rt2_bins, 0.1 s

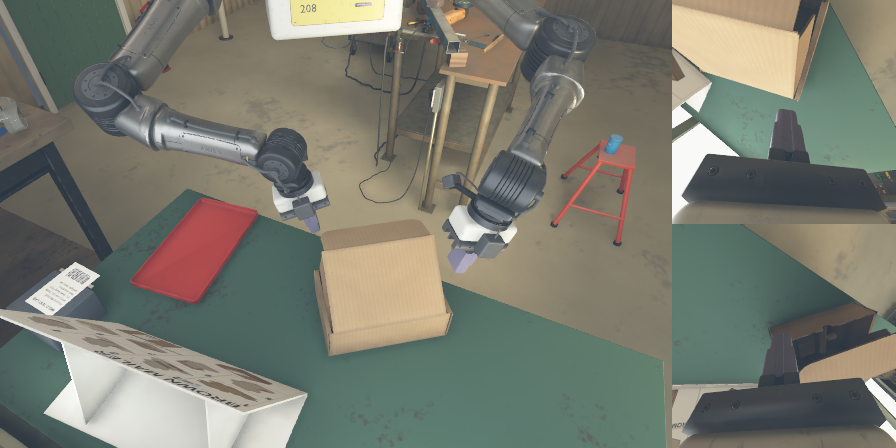R 454 -123 1000, 0 26 -96, 0 96 26, 0. L 635 106 1036, 0 -28 -96, -1 96 -28, 0. Base. Camera 1081 -188 1605, -71 13 -70, 18 98 -1

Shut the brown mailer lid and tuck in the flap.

0 128 142 131 120 127 128 254 127 113 128 137 128 128 254 128 128 128
